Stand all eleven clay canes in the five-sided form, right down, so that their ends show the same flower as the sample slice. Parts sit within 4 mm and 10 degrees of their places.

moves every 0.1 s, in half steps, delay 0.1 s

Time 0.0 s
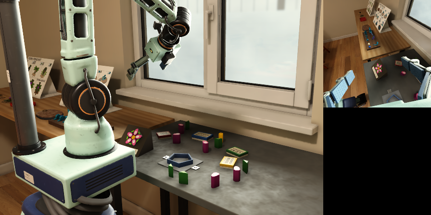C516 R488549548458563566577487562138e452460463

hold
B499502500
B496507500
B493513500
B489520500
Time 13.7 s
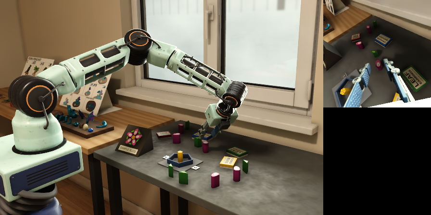C516 R546613555479571567595500530044e482524523

hold
hold
R498506506
R496514512
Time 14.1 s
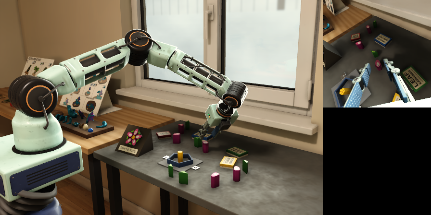C516 R546613555479571567595499530044e483524523

R492526522500502500500
R489532530
R490530528
R492524522
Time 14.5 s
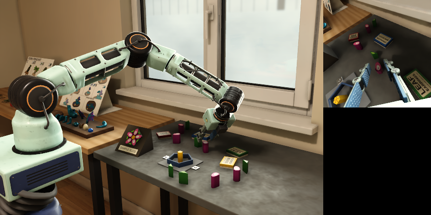C516 R544619561480571567596500529044e482526525

R496516515
R498508509
hold
R499500502
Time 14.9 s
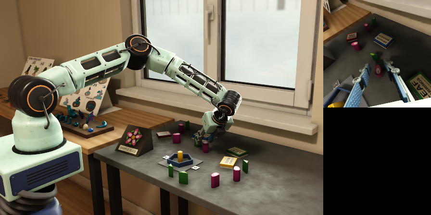C516 R543622563480571567596499529044e481528526

R500500500500500500460
R500500500500500500460
R498500499500500500460
hold
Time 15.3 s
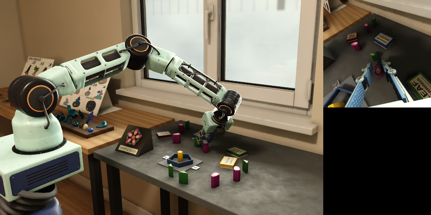C516 R543622563480571567596499529025e481528526

R500500500
hold
hold
hold
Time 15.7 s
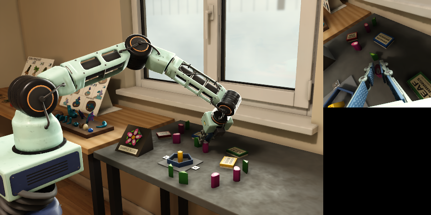C516 R543622563480571567596499529018e481528526

R500484500e493494505
R498464499500504500500e487478507
R497448495500514500500e473452509
R494444488500526500500e464436510
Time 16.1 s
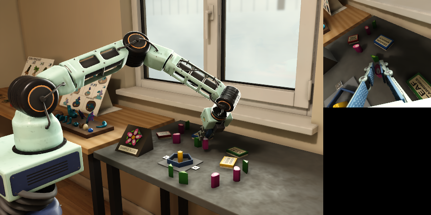C516 R543617563482571568596499527018e480526527

R490454487500532500500e456434513
R490468487500534500500e453442514
R491480485499536502500e454452512
R491486485499536502500e456458511
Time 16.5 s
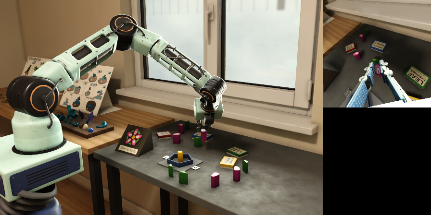C516 R541608560500571571600499502018e471512530

R490488484500536500500e456460511
R490492484500536500500
R491494485500536500500
R491496485499536502500
